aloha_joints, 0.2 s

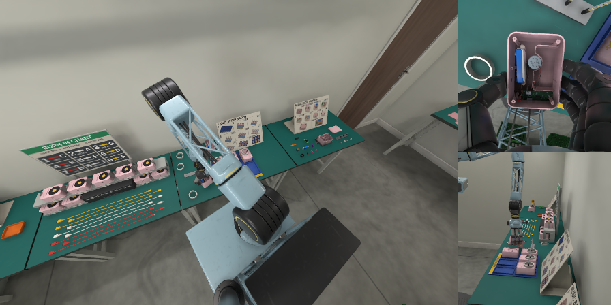R joints -10 64 -10 121 122 10 -32, 546 7 882, 3 0 -100, 10 -100 0, 76, tips 0 -51 176, 30 48 178, 0 48 178, -30 48 178. Torso joints 793. Camera 1 162 1936, 49 -34 -80, -57 -82 0
[-0.180, 1.110, -0.174, 2.107, 2.136, 0.180, -0.565, 0.50, 0.000, -0.051, 0.176, 0.030, 0.048, 0.178, 0.000, 0.048, 0.178, -0.030, 0.048, 0.178, 0.793]

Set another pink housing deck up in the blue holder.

[-0.011, 1.082, 0.004, 2.083, 1.975, -0.010, -0.569, 0.40, 0.000, -0.030, 0.173, 0.030, 0.036, 0.177, 0.000, 0.035, 0.177, -0.030, 0.036, 0.177, 0.793]
